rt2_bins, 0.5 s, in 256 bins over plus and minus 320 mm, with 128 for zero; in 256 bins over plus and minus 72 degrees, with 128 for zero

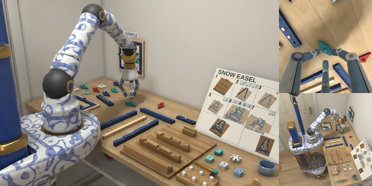R 568 147 60, 1 0 -100, 44 -90 0, 32, tips 0 -25 146, 21 12 146, -21 12 146. Base. Camera -516 -963 696, 67 64 -37, 69 -72 0

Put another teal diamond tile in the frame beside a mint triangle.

0 128 128 115 127 127 128 226 128 131 128 125 127 128 131 126 128 128 128 128
